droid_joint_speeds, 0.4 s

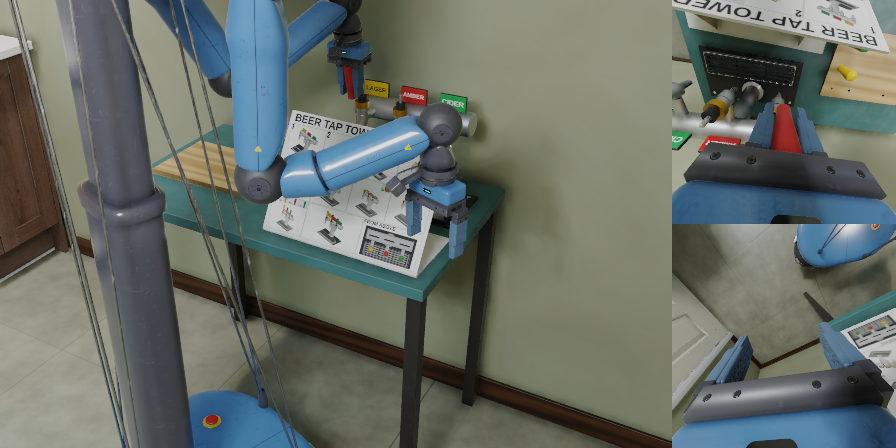R joints 41 -10 125 0 -113 -42, 289 -401 241, 1 -1 -100, 0 100 -1, 94. L joints -10 22 98 -3 -113 27, 561 142 309, 11 3 -99, -31 95 0, 29. Torso joints 825. Base. Camera -616 -1202 969, 55 66 -50, 76 -64 -1

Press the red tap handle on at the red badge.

[0.00, 0.00, 0.01, 0.00, 0.00, 0.00, 0.00, -0.23, 0.59, -0.75, 0.06, 0.01, 0.33, 1.00, 0.000, 0.000, 0.000, 0.000]
